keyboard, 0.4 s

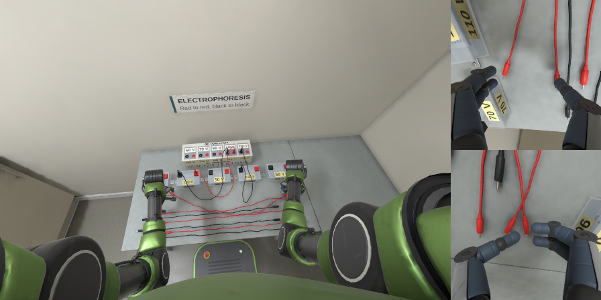R 352 937 318, -3 100 6, -44 -6 89, 17, tips 0 -17 129, 12 16 130, -12 17 130. L -318 921 274, 3 99 17, -19 17 -97, 95, tips 0 57 145, 12 -55 147, -12 -55 147. Base. Camera 1795, 0 84 55, 100 0 0

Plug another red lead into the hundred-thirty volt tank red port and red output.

R> f30 w4 k2 q1 l1 x3 thumb 0 -3 3 index 0 1 2 middle 0 1 2 L> f18 w6 k4 j1
